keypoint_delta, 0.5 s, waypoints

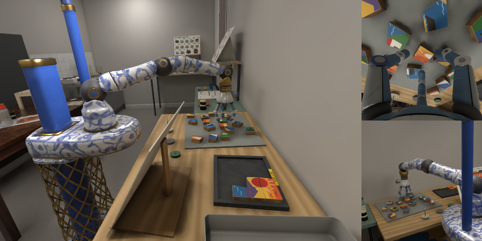R 221 376 1008, -2 100 -1, -4 -1 -100, 59, tips 0 -37 147, 33 19 147, -33 19 146. Base. Camera 448, -2 35 94, 100 6 0

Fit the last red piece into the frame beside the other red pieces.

R494525497504500506505501497t500502500i499500500m501499500 B500500500
